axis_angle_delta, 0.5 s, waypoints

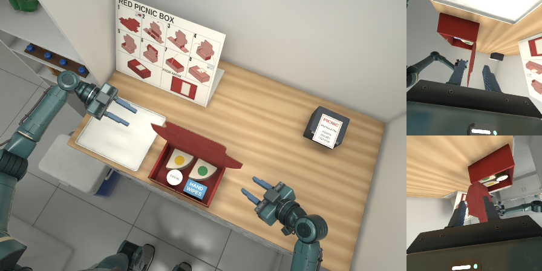R 493 -222 160, 29 76 -58, -93 37 1, 40. L 542 228 162, -1 -91 -41, 100 -1 0, 41. Base. Camera 317 -143 967, 31 14 -94, 41 -91 0

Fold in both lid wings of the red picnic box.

right position: 3.8 2.1 0.0; rotation: 0.03 0.07 1.00 18.2; gripper: 3.5
left position: 0.1 -10.2 0.0; rotation: 0.14 0.69 -0.71 2.3; gripper: 2.2
base: 0.0 0.0 0.0
